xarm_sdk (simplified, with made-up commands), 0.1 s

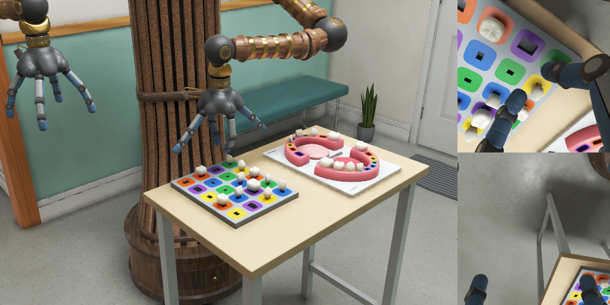R 557 -378 231, 0 0 -100, 0 100 0, 195, tips 0 -110 179, 109 0 179, 0 109 179, -109 0 179. L 585 96 103, -1 0 -100, -93 -36 1, 31, tips 0 25 179, 145 0 158, 0 -25 178, -146 0 157. Base. Camera 1859 -44 689, -89 11 -43, 13 99 -2
right.set_servo_cartesian([556.7, -377.9, 231.4, -180.0, -0.1, 180.0])
right.set_gripper_position(850)
right.move_thumb(0.0, -109.6, 178.9)
right.move_index(109.4, 0.0, 179.0)
right.move_middle(0.0, 109.4, 179.0)
right.move_ring(-109.4, 0.0, 179.0)
left.set_servo_cartesian([585.2, 96.3, 102.6, 179.5, 0.5, -68.6])
left.set_gripper_position(133)
left.move_thumb(0.0, 25.0, 178.6)
left.move_index(145.1, 0.0, 158.5)
left.move_middle(0.2, -25.2, 178.5)
left.move_ring(-146.2, 0.0, 157.2)
base.move(0.0, 0.0, 0.0)

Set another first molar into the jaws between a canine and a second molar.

right.set_servo_cartesian([556.6, -378.0, 231.0, -180.0, -0.1, 180.0])
left.set_servo_cartesian([604.3, 53.0, 97.8, 180.2, 0.0, -63.1])
left.move_thumb(0.0, 25.0, 178.2)
left.move_index(145.3, 0.0, 157.3)
left.move_middle(0.2, -24.7, 178.6)
left.move_ring(-146.3, 0.0, 157.1)
base.move(0.1, 0.0, 0.0)
